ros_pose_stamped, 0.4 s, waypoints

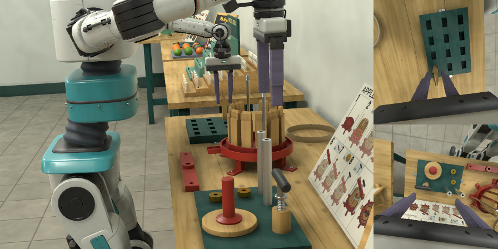R 450 -400 303, 0 0 -100, -1 100 0, 128. L 437 455 102, 0 0 -100, -100 -1 0, 36. Base. Camera 229 -1552 554, 3 97 -26, 100 -4 -5
right_pose: {position: {x: 0.4499, y: -0.4002, z: 0.3029}, orientation: {x: -0.005, y: 1.000, z: 0.001, w: 0.001}}
right_gripper: {position: 0.1280}
left_pose: {position: {x: 0.4369, y: 0.4548, z: 0.1022}, orientation: {x: 0.710, y: -0.704, z: 0.000, w: 0.002}}
left_gripper: {position: 0.0358}
base: {forward: 0.0000, left: 0.0000, turn_left: 0.000}

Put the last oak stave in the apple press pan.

right_pose: {position: {x: 0.4498, y: -0.4000, z: 0.3029}, orientation: {x: -0.005, y: 1.000, z: 0.001, w: 0.001}}
left_pose: {position: {x: 0.4369, y: 0.4547, z: 0.1029}, orientation: {x: 0.710, y: -0.704, z: 0.000, w: 0.002}}
left_gripper: {position: 0.0000}
base: {forward: -0.0002, left: 0.0000, turn_left: 0.000}
